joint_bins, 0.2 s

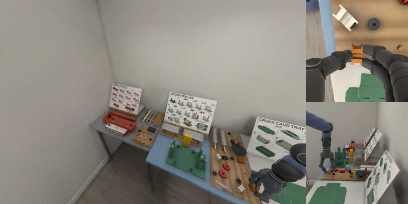R joints 96 65 -121 119 -66 -11 144, 575 -427 64, 0 0 -100, 100 -5 0, 15, tips 0 -20 176, 15 18 178, -15 19 178. Torso joints 788. Base. Camera 136 28 823, 75 35 -56, 42 -91 -1

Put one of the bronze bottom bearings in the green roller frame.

129 128 128 128 128 129 128 1 128 128 128 128 128 128 128 128 128 128 128 128 128
